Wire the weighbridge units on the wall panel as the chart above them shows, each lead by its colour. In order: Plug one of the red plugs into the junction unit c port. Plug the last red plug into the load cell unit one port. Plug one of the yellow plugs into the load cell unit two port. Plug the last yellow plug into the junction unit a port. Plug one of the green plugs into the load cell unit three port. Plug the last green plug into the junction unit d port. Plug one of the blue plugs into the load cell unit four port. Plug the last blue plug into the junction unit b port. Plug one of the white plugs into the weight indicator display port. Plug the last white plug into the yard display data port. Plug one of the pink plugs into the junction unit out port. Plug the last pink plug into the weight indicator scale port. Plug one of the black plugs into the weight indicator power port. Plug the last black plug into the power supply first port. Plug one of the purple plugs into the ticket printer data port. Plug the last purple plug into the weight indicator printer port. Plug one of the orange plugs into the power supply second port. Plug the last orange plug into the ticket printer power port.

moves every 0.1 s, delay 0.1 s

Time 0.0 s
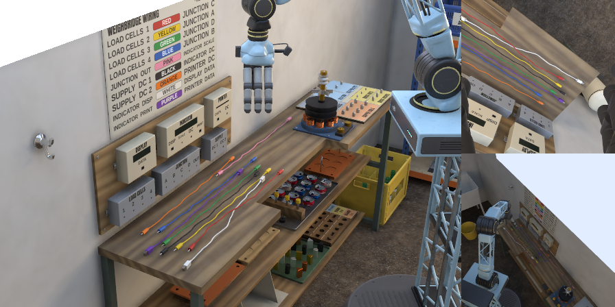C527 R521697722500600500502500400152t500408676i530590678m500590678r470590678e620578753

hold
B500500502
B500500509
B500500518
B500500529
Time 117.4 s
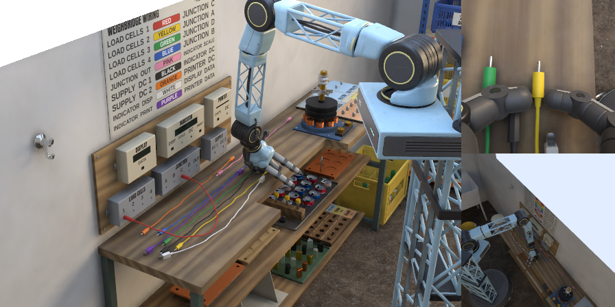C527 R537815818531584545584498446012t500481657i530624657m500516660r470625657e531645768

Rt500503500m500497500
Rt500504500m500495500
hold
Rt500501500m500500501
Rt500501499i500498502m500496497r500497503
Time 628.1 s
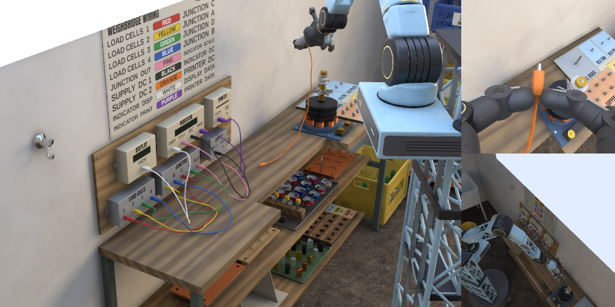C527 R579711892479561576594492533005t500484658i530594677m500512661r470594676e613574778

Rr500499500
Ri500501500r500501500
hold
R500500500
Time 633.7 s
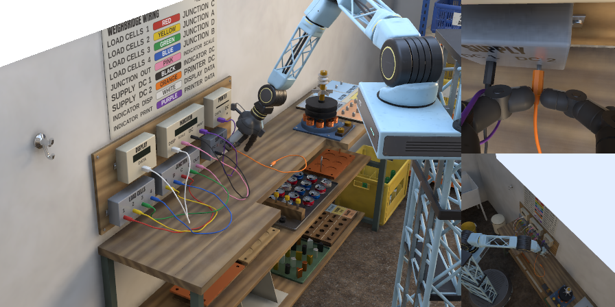C527 R503793827446583512547517587005t500484659i530595676m500512661r470595676e594635805

Rt500517489m500475482
R498500500501501502500t500521486m500469477r500501500
R499501500504502507500t500522484m500467474
R499501500507502512500t500523484m500466474
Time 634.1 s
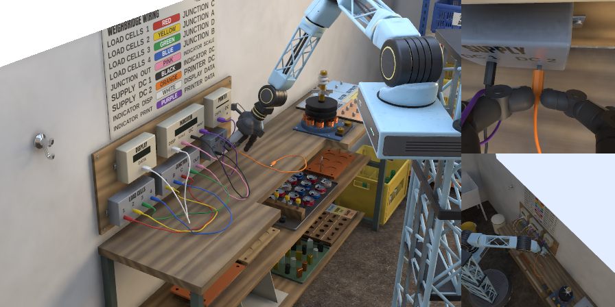C527 R503793827445582513547517586005t500484659i530595676m500512661r470595676e594635805

R500501500508503515500
R500500500508503516500
R500501499508504516500e526532508
R500500499509503516500
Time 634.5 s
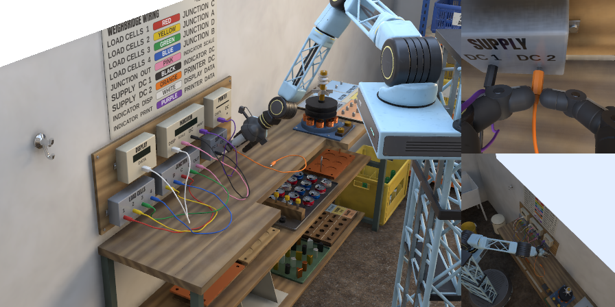C527 R503794827431568524547517587004t500484659i530595676m500512661r470595676e603644809

R500501499509503516500
R500501499508503516500
R500502499508504515500
R500501499508504515500
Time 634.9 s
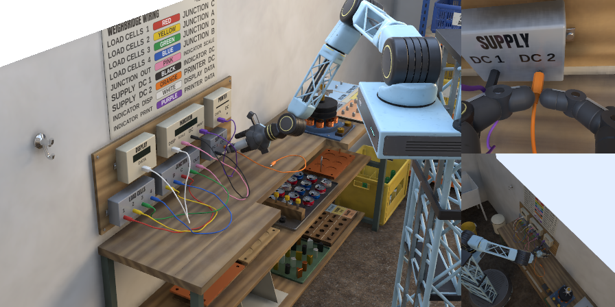C527 R503794827419548534547517587004t500484660i530595676m500512661r470595676e613658811

R499502499508503516500
R500501500507503514500
R500501500505502509500
Rt500522484i500499501m500468476r500499501
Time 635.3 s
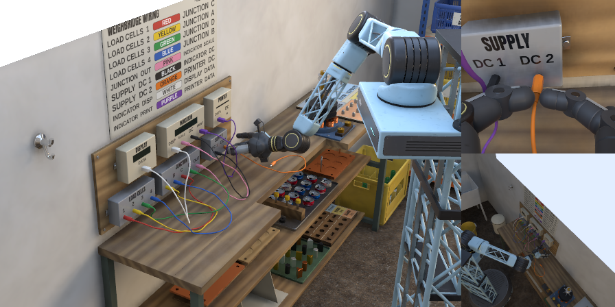C527 R503794827414528542548518586004t500484660i530595676m500512661r470595676e620675810

Rt500520486m500471479r500498501
R499500500t500522484m500469477
Rt500524482m500466473r500499500
R499500501
R498500502
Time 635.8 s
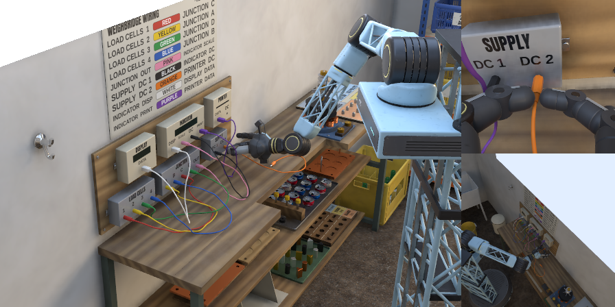C527 R503794827413526542548517586004t500484660i530594677m500512661r470593677e621677810

R497500504i500501500r500501500
R495500505
R493500506
R491500506
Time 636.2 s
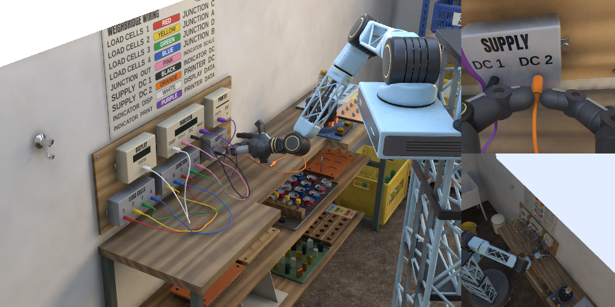C527 R503794827413526542547517586004t500484659i530595677m500512661r470595676e621677810

R491500506
R492501505
R492501505
R492501506
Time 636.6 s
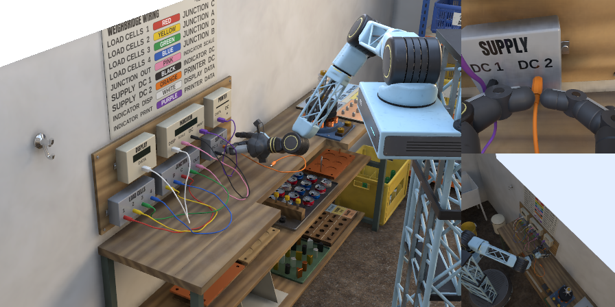C527 R502794828413526542547517586005t500484659i530595677m500512661r470594677e620677810

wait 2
R493501505t500523484i500501499m500467475r500501499
R494501504t500516489i500510494m500476484r500510495
R496501503t500504496i500517491m500493495r500517491
R497501502t500498498i500522487m500504499r500522487
Rt500497499i500518487m500505500r500518488
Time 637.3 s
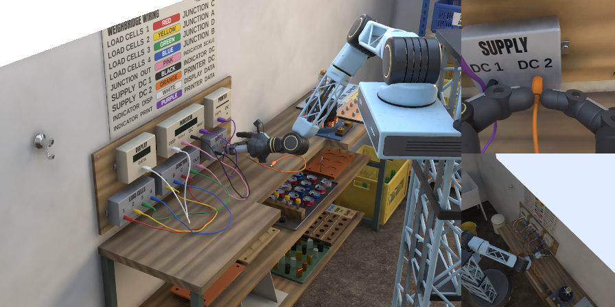C527 R502794828413526542547517586005t500484659i530603672m500512660r470603673e620677810

R498500501i500510492m500506501r500513490
Ri500505496m500504501r500509492
Rt500498500i500505496m500501500r500505495
hold
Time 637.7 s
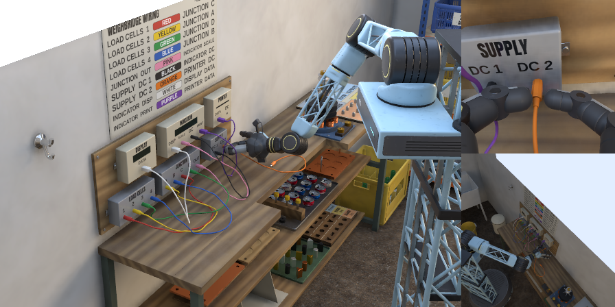C527 R501794828413526542547517586012t500481658i530618663m500517660r470622660e620677810

Rt500499500i500505496
R501501499t500500501
Ri500503497
Rt500501500
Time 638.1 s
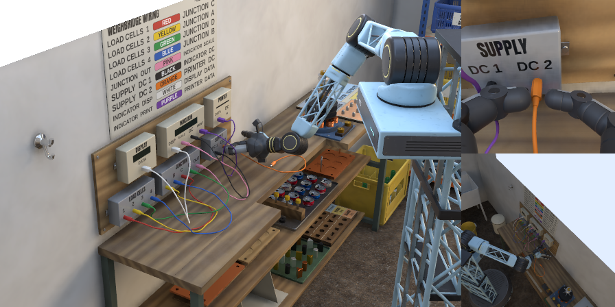C527 R501794828413526542548517586014t500480657i530622659m500517660r470624657e620677810

Rt500501500i500503497
hold
Ri500504496
hold
hold
Ri500504496
Ri500503497
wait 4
Ri500503497
hold
hold
R507492499i500503497
R514484497
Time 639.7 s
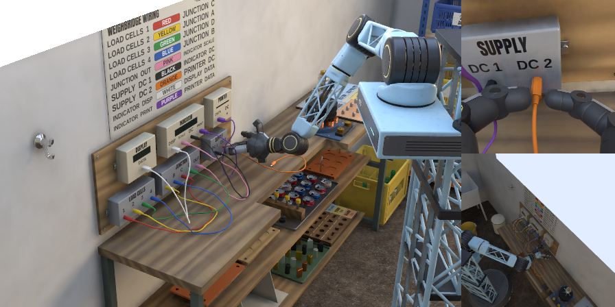C527 R501794828413526542548517586013t500481658i530620661m500517660r470624657e620677810

R521478496500498500500
R523478496501496499500i500503497
R524485499503491496500
R522494502505486494500i500503497
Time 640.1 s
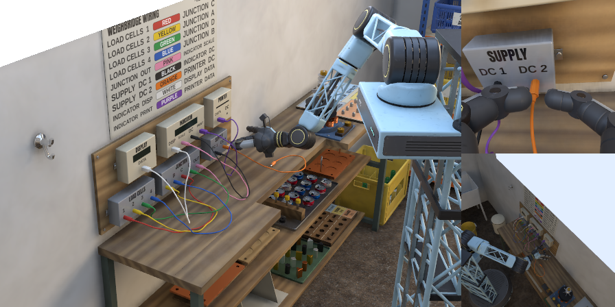C527 R508787827413527541546517587013t500481658i530619662m500517660r470624657e626669811

R520501504505483493500i500507494
R518505505505482492500
R518506505505482492500
R518505506506482492500i500503497
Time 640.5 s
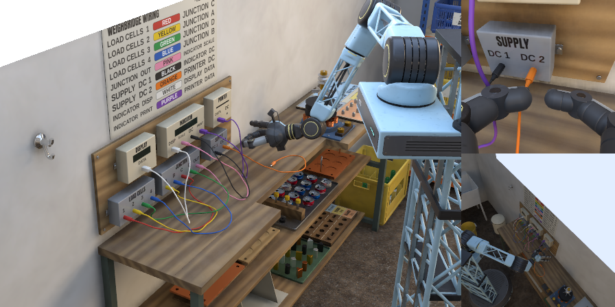C527 R517786827409533524528507596013t500481658i530622660m500517660r470624657e628659811

R517505505506482492500
R517505505506482492500
R517506505505483492500
R517505505505483492500e480487499
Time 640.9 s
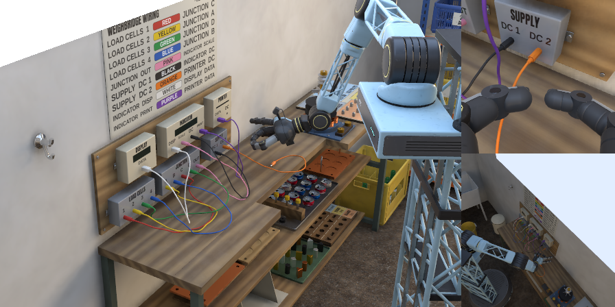C527 R524789829409542505504497600013t500481658i530624657m500517660r470624657e623652811

R516505505505483491500e477487498
R516505505506482491500e475490498
R516505505506482491500
R516505504506482492500
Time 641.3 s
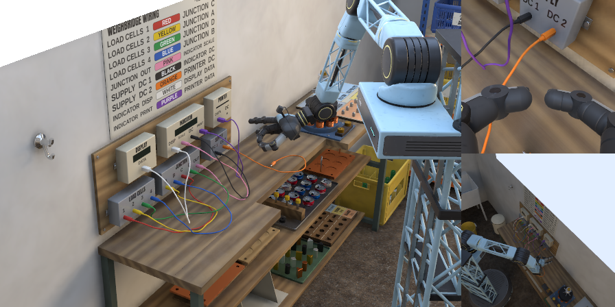C527 R531791831416552487479490597013t500481658i530625657m500517660r470624657e615647810

R516505504505483492500
R516505504505483492500
R516505505506482491500
R516506504506482491500
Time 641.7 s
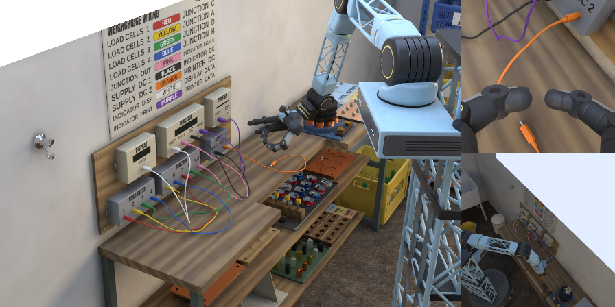C527 R538793832427562472455486588013t500481658i530625657m500517660r470624657e604644809

R515505504505482492500e478500495
R515505504505483492500
R516505504506483492500
R515505503506482492500
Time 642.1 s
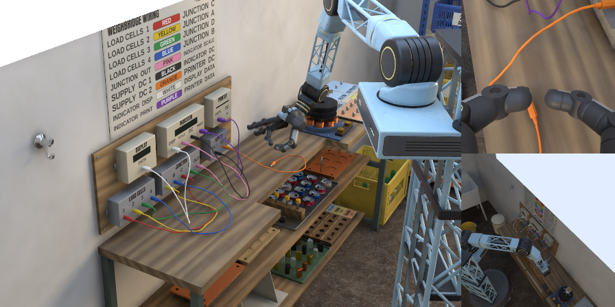C527 R545796834443572461434486573013t500481658i530625657m500517660r470624657e595645807

R514507503506482492500
R512509504505483492500
R504516505504487493500e480515495
R496522505503491495500
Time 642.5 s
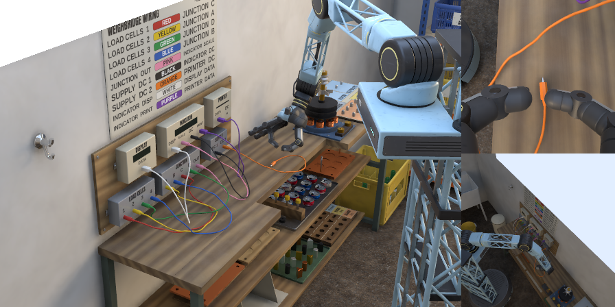C527 R551799836461581456417489554013t500481658i530625657m500517660r470624657e585646804

R491525505
R490521505
R493513502
hold
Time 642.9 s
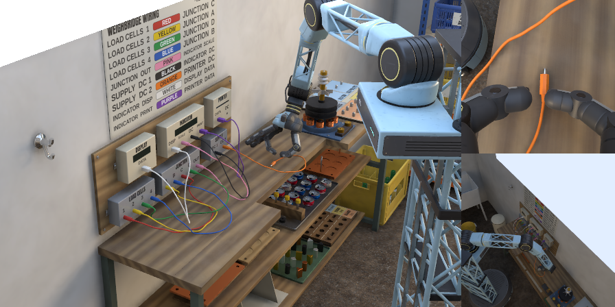C527 R548807838468583455412492547013t500481658i530625657m500517660r470624657e580656803

hold
hold
R498504501
R496509503501499500500
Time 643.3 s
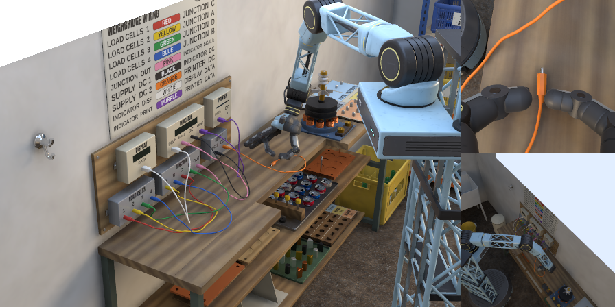C527 R548809838468583455412491547013t500481658i530625657m500517660r470624657e580657803

R496512502
R497511501
R499510500
R499508501
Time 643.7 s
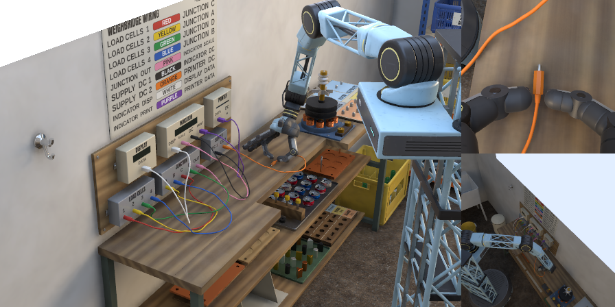C527 R546813839468584455412491546013t500481658i530625657m500517660r470624657e579662803

R500505500
hold
hold
hold
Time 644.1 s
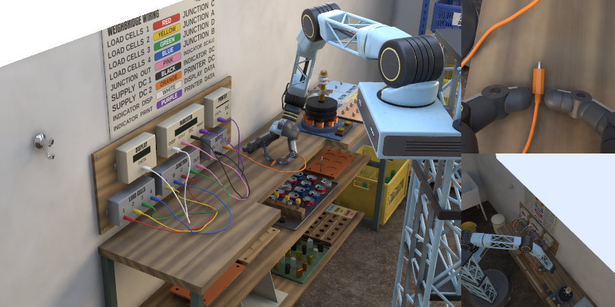C527 R546815839468584456412491546012t500482658i530625657m500517660r470625657e579664802

R500502499
R500503499
Rt500499501r500498502
Rr500498502
hold
Rr500499501
Rt500498502
Rt500502501m500497500r500500501
Rt500504501m500495500
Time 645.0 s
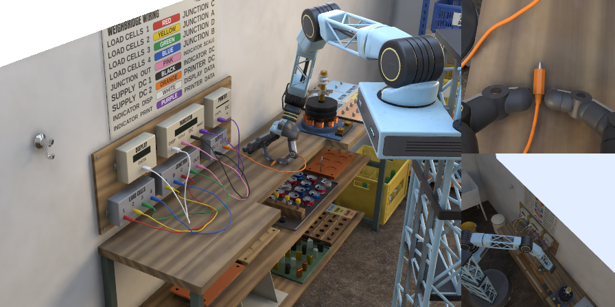C527 R546815839468584456412491546012t500482657i530625657m500517660r470625657e579664802

hold
Rt500503501m500495500r500499500
Rt500499500m500499499
Rt500503498i500497503m500492496r500498501
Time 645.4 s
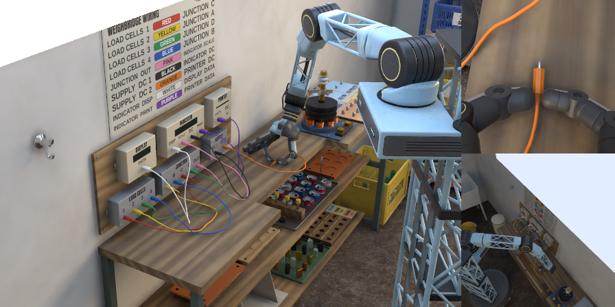C527 R546815839468584456412491546006t500485657i530625657m500514661r470624657e579664803

Rt500507495i500493506m500486491r500496504
Rt500510494m500482489r500492506
Ri500492506r500490508
Rt500511494i500492506m500481489r500492507
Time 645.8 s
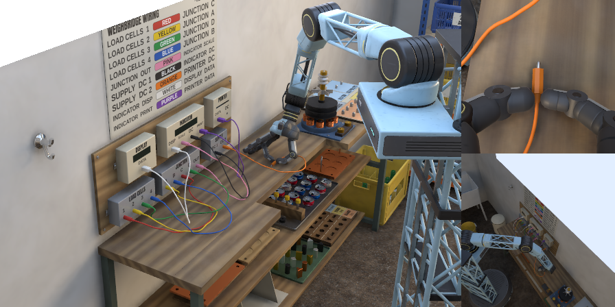C527 R546815839468584457412490546005t500484657i530619662m500513660r470622659e579663803

Ri500492506
Ri500492505r500492506
Ri500492505r500489508
Rt500512493i500492505m500480487r500488509
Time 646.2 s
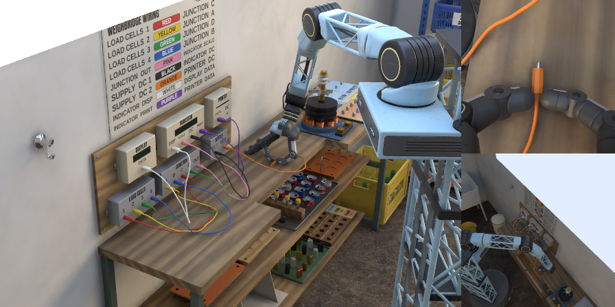C527 R546815839467584457412489546005t500484658i530610668m500513660r470620661e580663803

R500503498t500513492i500492505m500479486
R501502498t500514492i500492504m500478486e500506500
Ri500495502
R501501498
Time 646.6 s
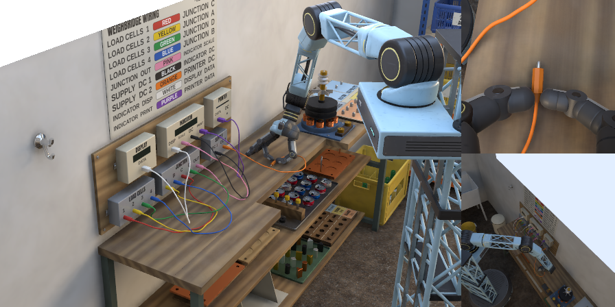C527 R546815839466584458412488546005t500484658i530601674m500512660r470616664e580662803

R502499497i500496502
R502494497
R504484496
R504475496497502498500
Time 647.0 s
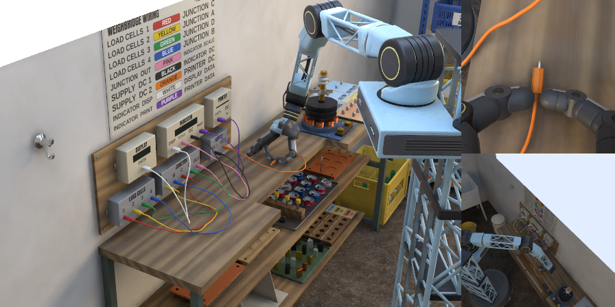C527 R546813839467584457412489546005t500484659i530596676m500512660r470611668e580661803

R502470498498507499500t500514491i500499500m500481488e502469500
R498471498498513499500t500513492i500499500m500483490e507467501
R496474499497518499500t500509494i500497501m500489494r500501499
R494478499497520499500i500499500r500502499
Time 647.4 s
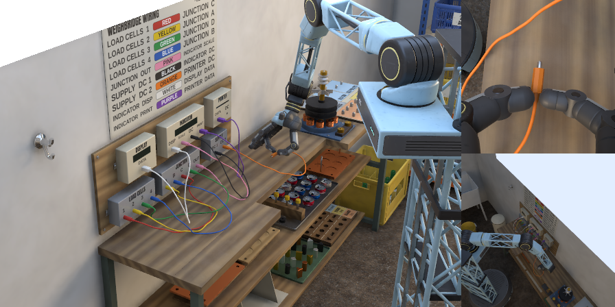C527 R547803838464584459417491555005t500484659i530594677m500512660r470605672e581649803

R493481499497520499500
R493481499498520500500t500510494i500501499m500487493r500504497
R493481499498520500500t500511493i500502499m500485491e511474499
R494481499497520500500t500513492m500483490r500503498e511474498
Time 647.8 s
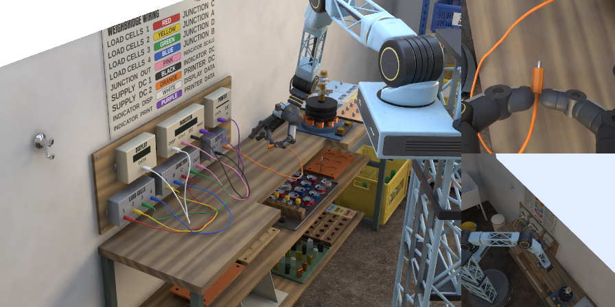C527 R544794838454583467435494576005t500484659i530593677m500512661r470605672e583638803

R494481499497519500500t500514491m500481488e510474497
R492481499498519500500t500515490m500479487e508474496
R492482498498520499500m500479486e508475496
R493481499498520499500
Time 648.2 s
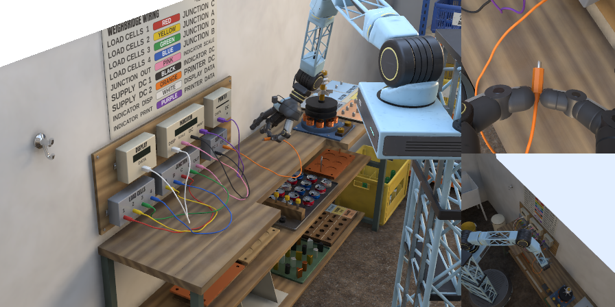C527 R541787838447582478458497591005t500484659i530594676m500512661r470604673e587628802

R493480499498520500500
R493481499498520500500
R493481498498520500500
R492481498498520500500
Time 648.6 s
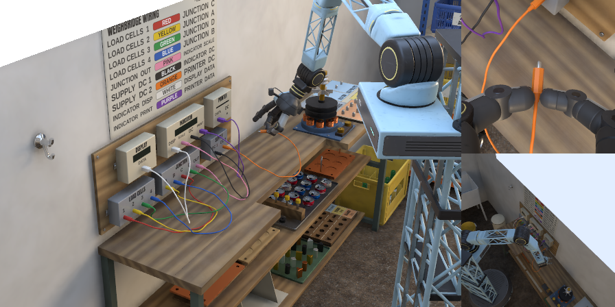C527 R538779838443582492486500599005t500484659i530594676m500512661r470605672e590617799

R492481498498520500500e509477493
R493481499498520499500e508479493
R493481500498520499500
R491481498498520500500
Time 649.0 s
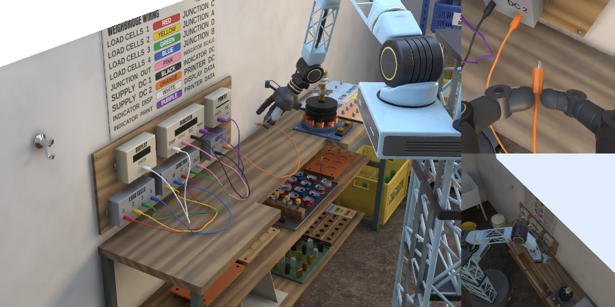C527 R535772837443582506515503599005t500484659i530594676m500512661r470605672e594608796

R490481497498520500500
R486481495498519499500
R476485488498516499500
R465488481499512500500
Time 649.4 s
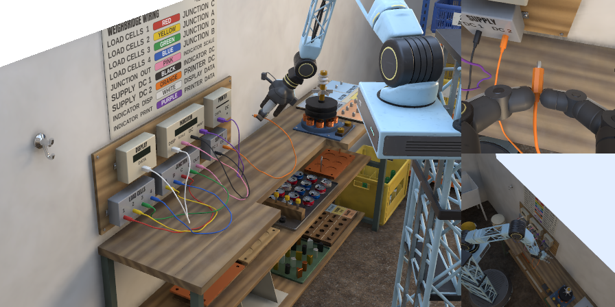C527 R531764837447583519541506591005t500484659i530594676m500512661r470605672e591599791

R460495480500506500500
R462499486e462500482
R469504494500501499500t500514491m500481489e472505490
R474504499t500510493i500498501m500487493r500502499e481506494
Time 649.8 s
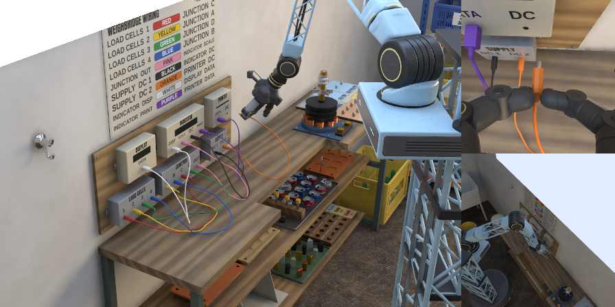C527 R517761830449583523551507586005t500484659i530594676m500512661r470605672e576596783

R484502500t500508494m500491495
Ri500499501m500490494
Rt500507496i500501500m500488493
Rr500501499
